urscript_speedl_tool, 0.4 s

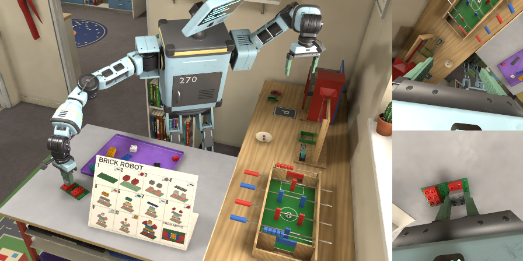R -552 1126 1151, 1 100 0, -82 1 57, 30. L 463 663 1365, 0 100 0, -97 0 -24, 110. Base. Camera 1175, 1 59 81, 100 -3 0

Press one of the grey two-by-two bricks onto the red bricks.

speedl(in_tool([0.000, 0.000, 0.036, 0.00, 0.00, 0.00]), a=5) # right
rq_move(255) # right
speedl(in_tool([0.000, 0.000, 0.000, 0.00, 0.00, 0.00]), a=5) # left
rq_move(0) # left
set_base([0.000, 0.000, 0.000])
